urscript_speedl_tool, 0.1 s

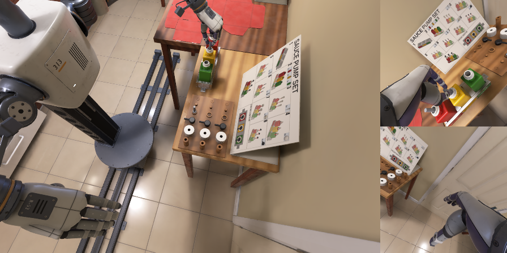R -229 433 14, 0 100 0, 97 0 -23, 96, tips 15 -12 123, 21 106 124, 4 106 125, -13 107 122, -28 104 102. L 68 607 653, 2 100 -1, -88 2 47, 0, tips 15 -35 124, 16 -56 125, 7 -44 68, -10 -41 61, -22 -40 55. Base. Camera 1626, -3 92 40, 100 3 0

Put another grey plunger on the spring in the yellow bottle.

speedl(in_tool([0.000, 0.000, 0.000, 0.00, 0.00, 0.00]), a=5) # right
rq_move(0) # right
set_thumb([0.000, 0.000, 0.000]) # right
set_index([0.000, 0.000, 0.000]) # right
set_middle([0.000, 0.000, 0.000]) # right
set_ring([0.000, 0.000, 0.000]) # right
set_little([0.000, 0.000, 0.000]) # right
speedl(in_tool([0.000, 0.000, 0.000, 0.00, 0.00, 0.00]), a=5) # left
rq_move(249) # left
set_thumb([0.000, 0.010, -0.001]) # left
set_index([0.000, -0.021, -0.010]) # left
set_middle([0.000, 0.000, 0.000]) # left
set_ring([0.000, 0.000, 0.000]) # left
set_little([0.000, 0.000, 0.000]) # left
set_base([0.000, 0.000, 0.00])
